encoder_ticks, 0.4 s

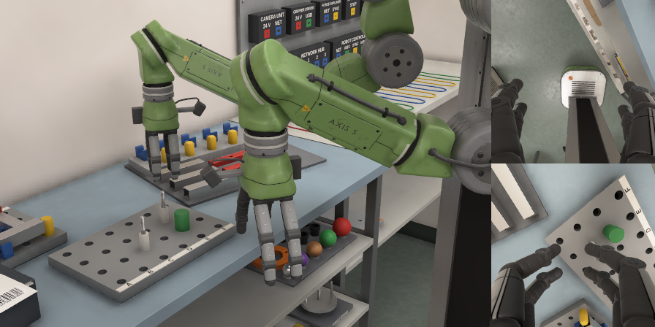R joints 17 -15 66 66 111 159 4, 462 -310 119, 0 1 -100, 1 100 1, 30, tips 19 -23 147, 18 23 146, -18 23 146, -18 -23 146. L joints -17 -50 94 72 111 158 -142, 373 110 154, 0 0 -100, 0 -100 0, 126, tips 18 74 147, 18 -74 147, -18 -74 147, -18 74 147. Torso joints 770. Base. Camera 603 868 606, -24 -90 -38, -96 26 -2
2238,1873,2797,2804,3309,3858,2099,30,19,-23,147,18,23,146,-18,23,146,-18,-23,146,1857,1485,3116,2868,3310,3850,429,126,18,74,147,18,-74,147,-18,-74,147,-18,74,147,770,0,0,2048

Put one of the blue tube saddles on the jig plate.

2409,1811,2856,2808,3282,3877,2058,30,19,-23,146,18,23,146,-18,23,146,-18,-23,146,1857,1486,3116,2867,3310,3849,429,126,18,74,147,18,-74,147,-18,-74,147,-18,74,147,770,0,0,2048
